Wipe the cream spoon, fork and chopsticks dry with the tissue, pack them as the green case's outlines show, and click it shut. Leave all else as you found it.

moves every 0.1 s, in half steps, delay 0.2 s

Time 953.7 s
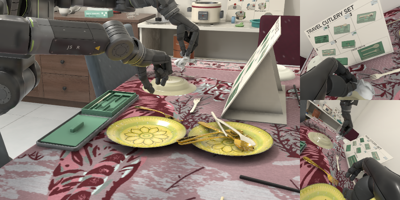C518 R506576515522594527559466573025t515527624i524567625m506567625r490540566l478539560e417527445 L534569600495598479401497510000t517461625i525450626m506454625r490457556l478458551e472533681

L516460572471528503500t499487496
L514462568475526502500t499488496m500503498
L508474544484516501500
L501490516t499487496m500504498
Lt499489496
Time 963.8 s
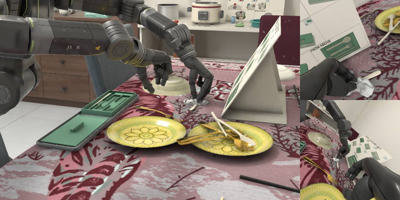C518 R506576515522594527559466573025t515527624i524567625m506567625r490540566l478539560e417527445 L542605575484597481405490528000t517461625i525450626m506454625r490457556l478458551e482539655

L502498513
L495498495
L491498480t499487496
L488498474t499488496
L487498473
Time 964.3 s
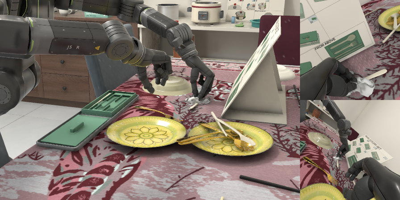C518 R506576515522594527559466573025t515527624i524567625m506567625r490540566l478539560e417527445 L542606576484597481405490528000t517461626i525450626m506454625r490457556l478458551e481539656

L484498475
L487492481
L492480488
L497458495e504474501
L498436500e505462505
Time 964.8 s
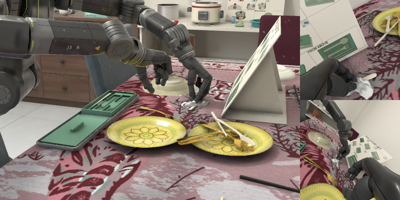C518 R506576515522594527559466573025t515527624i524567625m506567625r490540566l478539560e417527445 L540604571484597481405490528000t517461626i525450626m506454625r490457556l478458551e482539653

L497414504e504454509
L497402506e504450513
L498404520498500500500e497454528
L497416540494500499500e493464541
L496434566490502498500t499487496e480478567
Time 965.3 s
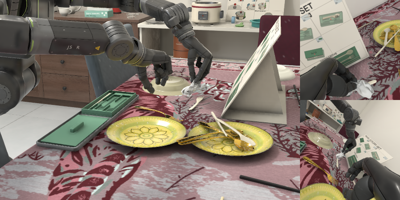C518 R506577515522594527559466573025t515527624i524567625m506567625r490540566l478539560e417527445 L539583572485597480405490528000t517461626i525450626m506454625r490457556l478458551e483528657

L495448586488502500500t499488496e469488584
L495456599486502500500t499486495i497507497e462496589
L494458601484504499500t499487496e456498588
L494458603484504499500
L494458603486502498500t499485495i497508497m500505497
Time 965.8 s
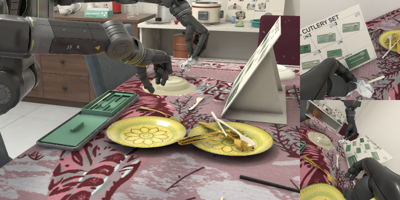C518 R506576515522594527559466573025t515527624i524567625m506567625r490540566l478539560e417527445 L539569593485594470405495531000t517461625i525450626m506454625r490457556l478458551e474524678

L494458601486502498500t499484494i497509497
L495462595486502500500t499486495i497508497
L497474560t499488496i498507497m499504498
L498490522
L498498502500502500500t499486496i498507498m499504498
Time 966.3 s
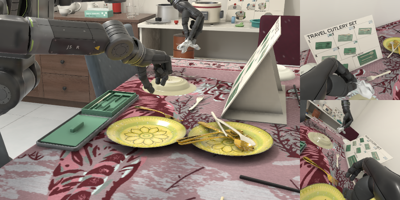C518 R506576515522594526559466573025t515527624i524567625m506567625r490540566l478539560e417527445 L538560616486590460405500532000t517461626i524451625m506454625r490457556l478458551e462525694

Lt499487496i498506498m500503498
hold
hold
hold
hold
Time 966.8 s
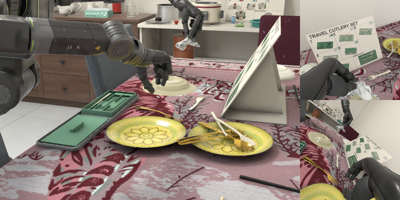C518 R506576515522594527559466573025t515527624i524567625m506567625r490540566l478539560e417527445 L538560616486590460406500533000t517461626i525450626m506453625r490457556l478458551e462526695

hold
hold
hold
hold
hold
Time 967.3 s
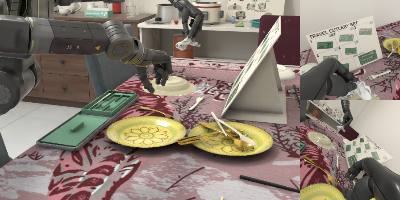C518 R506576515522594526559466573025t515527624i524567625m506567625r490540566l478539560e417527445 L538560616486591460406500533000t517461626i525450626m506453625r490457556l478458551e462525695

hold
hold
hold
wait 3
R520508534493494505500t500501500m500499500e547500510
R541518566484488509500t501506499i500497499m500497499r500500498l501500499
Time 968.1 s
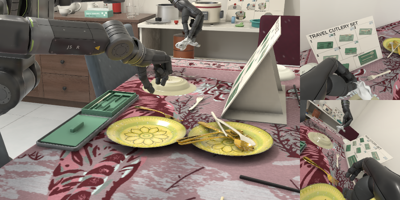C518 R506576515522594526559466573025t515527624i524567625m506567625r490540566l478539560e417527445 L538560616486591460406500533000t517461626i525450626m506453625r490457556l478458551e462525695

R554524583480486511500t501502500i500499500m500499500r500500499l501500500
R552524582480486511500t501506499i500497500m500497499r500500498l500500499
R550522582480486511500t500497501i500501501m500501501r500500501l500500501
R549522580480486511500m500501500
R549524580480486511500e604496579
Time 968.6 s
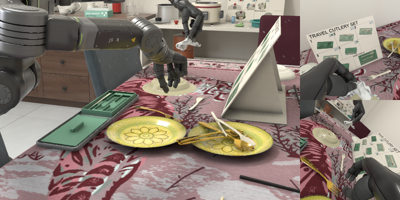C518 R518583534510599513552484584018t516532624i524564625m506564625r490540565l478539559e444529456 L538560616486590460406500533000t517461626i525450626m506453625r490457556l478458551e462525695

R549524580480486511500e596494588
R549524578482486511500e587498595
R545526575482486509500
R536532561485488505500
R523534543491492504500
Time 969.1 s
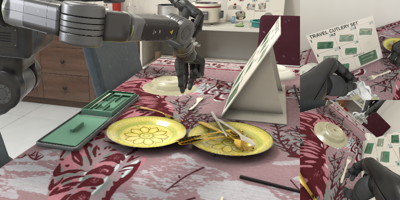C518 R531590554498600496541504591023t515528625i524566626m506566625r490540566l479539560e469529480 L538560616486590460406500533000t517461626i525450626m506453625r490457556l478458551e462525695

R511542520
R503544507
R500530498
R498510498500500498500
hold
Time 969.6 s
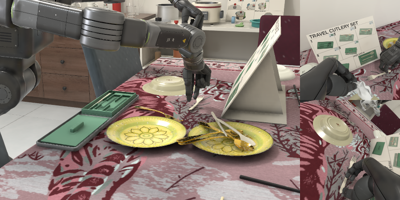C518 R534601560496600492538509592023t515528625i524566626m506566625r490540566l479539560e473535489 L538560616486590460406500533000t517461626i525450626m506453625r490457556l478458551e462525695

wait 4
R498496498
hold
hold
hold
R498510500
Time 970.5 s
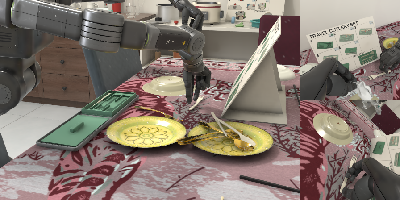C518 R535601559496600492538509592023t515528625i524566626m506566625r490540566l479539560e473535489 L538560616486590460406500533000t517461626i525450626m506453625r490457556l478458551e462525695

R498520500
R498524500498500500500
R500518500
R498512500
R498510498
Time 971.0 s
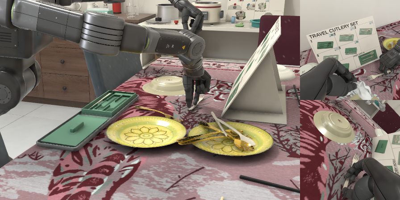C518 R535605560496600491538510592023t515528625i524566626m506566625r490540566l479539560e473537490 L538560616486590460406500533000t517461626i525450626m506453625r490457556l478458551e462525695

hold
hold
Rm500501501
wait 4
Rm500502502
hold
hold
Rm500503501 L502524464509500497500
L506550430518502493500e541500454
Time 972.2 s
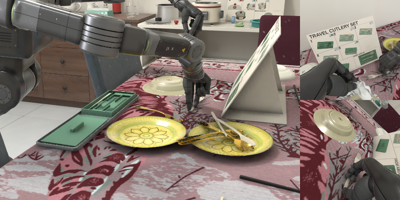C518 R535606559497600491538509592023t515528625i524566626m506565625r490540566l479539560e473538490 L538560616486590460406500533000t517461626i525450626m506453625r490457556l478458551e462525695

L506562410522504492500t499487496e552502438
L508560412520504491500t499485495i497508497m499505497e548506435
R496502499 L506564412520504491500t499483494i497509497m499506497
Rm501503502 L505562416520502491500t499482493m499507496
L504560421522502492500t500480492i496510496
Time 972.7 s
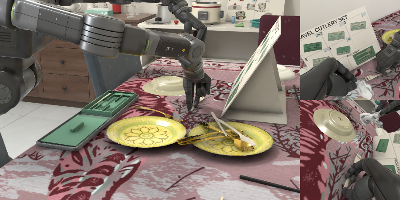C518 R535606559497600491538509592023t515528625i524566626m506565625r490540566l479539560e473538490 L540574599490596474406500535000t517461626i525450626m506454625r490457556l478458551e473527680

L504558432520504491500t500478492i496510496m499508496
L503560448514502492500
Rm500504501 L501564470e514528458
L500564486t500480492m502505497
L498560498500500500500t500486495i497507497m503502498
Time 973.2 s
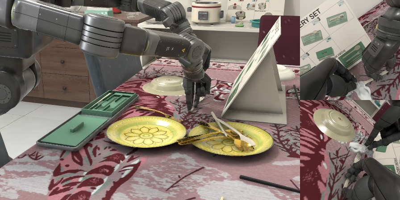C518 R535606559497600491538509592023t515528625i524566626m507565625r490540566l479539560e473538490 L542591582496599490407500538000t516460626i525451625m503456624r490457556l478458551e481533663

L498536502t500489496i497506498m502502499
Lt499487496
Lt499488496
Rm500504502
hold
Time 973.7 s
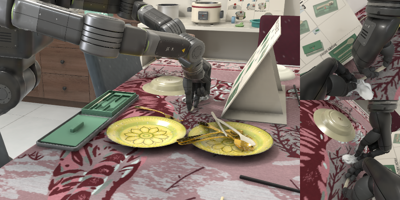C518 R535606559497600491538509592023t515528625i524566626m506566625r490540566l479539560e473538490 L542601581496599490407500538000t517461626i524450626m506454625r490457556l478458551e480537661

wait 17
Rm501504503
hold
hold
hold
hold
Rm500505502
Rm500505501
hold
hold
hold
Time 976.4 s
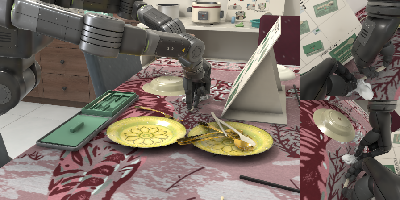C518 R535606559497600491538509592023t515528625i524566626m506566625r490540566l479539560e473538490 L542601581496599490407500538000t517461625i524450626m506454625r490457556l478458551e480537661

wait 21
L500508502
L500516502
L498520500
L498518502
Rm500505502 L502512511
L508506524t499487496
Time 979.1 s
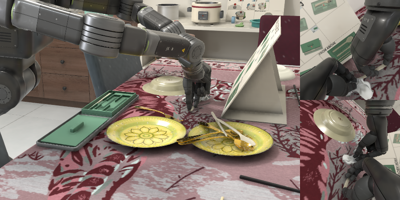C518 R535606559497600491538509592023t515528625i524566626m506566625r490540566l479539560e473538490 L542604581496599490407500538000t517461626i524450626m506454625r490457556l478458551e480539661

L511504528
Rm500503501 L509506528t499485495i498508497m500504498
R498506500 L502504511t499484494i497509497m499505497
L493502493t499482493i497510496m499506496e503496492
Rm500503502 L488500477t499480493i496510496m499507496
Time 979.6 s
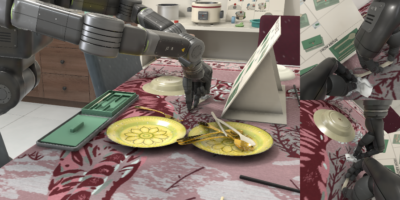C518 R535606559497600492538509592024t515528625i524566626m506567625r490540566l479539560e473538490 L544605585496599489407500538000t517461626i525450626m506454625r490457556l478458551e479540663

L486500475t500478492i496511496m500507496
L493500493
L502500511
L510500524
Rm501502501 L512502526t498481493i496510496m498507496
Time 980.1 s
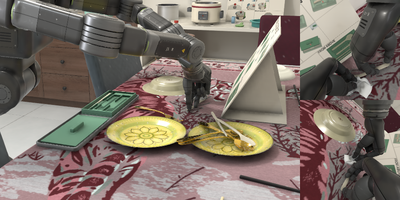C518 R535607559497600492538509592024t515528625i524567626m506567626r490540566l479539560e473538490 L542605582496599490407500538000t518460626i525449626m508454625r490457556l478458551e480539662

Ri499499499m501501501 L510502512t499480492i496511496
Ri499498499 L505500493t499479491i496512495m497508495
L498498479
L491498472
Rm501501500 L487498469t500480492i494510496
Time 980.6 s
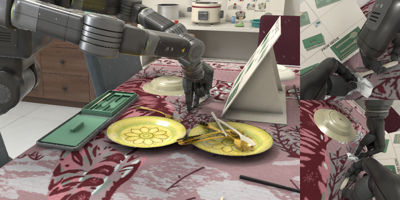C518 R535607560497600491538509592024t515528625i524567625m506566626r490540566l479539560e473538490 L545605585496599490407500537000t518460625i526450626m505455624r490457556l478458551e480540662

Ri498497499 L487496473t500483494i494509497m502504498
L493496493t499489496i496507497m503502499
L502498511t500490497i497507498m502502500
L508500524e498494510
Ri498497500 L509500528e498494512
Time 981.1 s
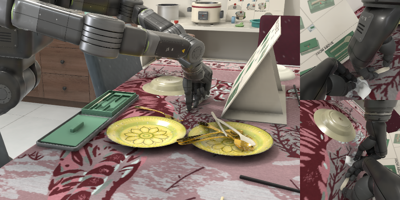C518 R535607559497600492538509592024t515528625i524566625m506566625r490540566l479539560e473538490 L543605580496599490407500538000t518459625i526449626m506454625r490457556l478458551e480540660

L510500524m500503498e498496512
L505502515t498488496i497509497
L498502500t498486495i497510496m500504497
L493498484t498484494i496511496m499506497
Ri498497499m502502501 L489498472t499483493
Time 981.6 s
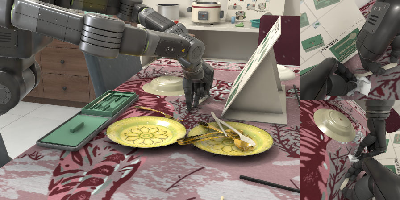C518 R535607560497600491538509592023t515528625i524566626m506566625r490540566l479539560e473538490 L545605585496599489407500538000t518459625i526449626m506454625r490457556l478458551e480539662

Rt500501499 L489498470t499481492i495512495m499507496
Ri498497499 Lt499483494i496510496m500505497
L500496500t498488496i497508497m500503498
Ri498496499 L508498514t498490496i496507497m500503498
Rm502503501 L512500523i496508497
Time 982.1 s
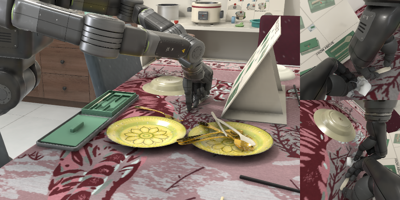C518 R535607559497600492538509592023t515528624i524566625m506565625r490540566l479539560e473538490 L543605580496599490407500538000t518459625i526449626m506454625r490457556l478458551e481540659

L512502526
L508502524
Rt500499501 L503502509t498487496i497509497
L494500489t498486496m499504498
Rm502503502 L488500476t498484494i496510496m499505497
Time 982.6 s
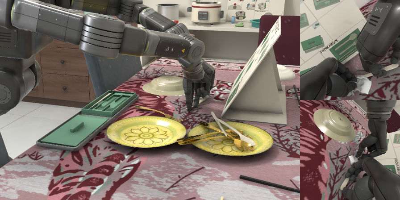C518 R535607559497600491538509592022t515529624i524566625m506566625r490540566l479539560e473538490 L546605585496599489407500538000t518460625i525449626m506455625r490457556l478458551e480540661

L485498473t498482493m499506497
Lt499481493i495511496
L498500500t498484494i496510496m499505497
L505500515t498489496i497508497m499503498
Ri497495499 L508500524e498494510
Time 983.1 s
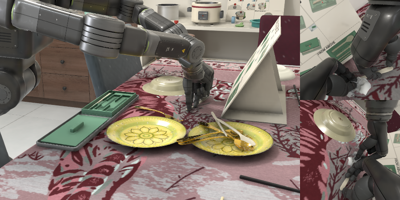C518 R535607559497600492538509592023t515528625i524566625m506565625r490540566l479539560e473538490 L544605580496599490407500537000t518459625i525449626m506454625r490457556l478458551e481540659

Rm503504501 L508494522
L507484518t498488496i497509497
L504462513t498486495i497510496m500504498
L501442514t498488496i497509497m500503499
L499426528496500501500t498489497
